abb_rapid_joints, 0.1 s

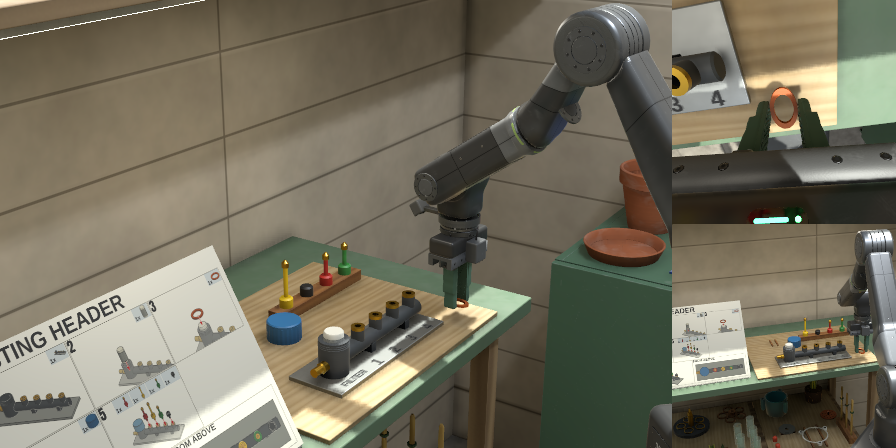R joints 49 48 78 0 54 -2, 373 -456 47, 0 0 -100, -73 -68 0, 27. Torso joints 474. Camera 792 1131 796, -12 -93 -35, -99 14 -1
MoveAbsJ [48.6,47.5,78.1,0.0,54.2,-1.5], vmax, fine, tool0;
g_MoveTo 27.4;
Set_torso [473.8];

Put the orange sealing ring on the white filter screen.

MoveAbsJ [43.9,45.2,79.0,0.0,55.8,-1.3], vmax, fine, tool0;
g_MoveTo 26.2;
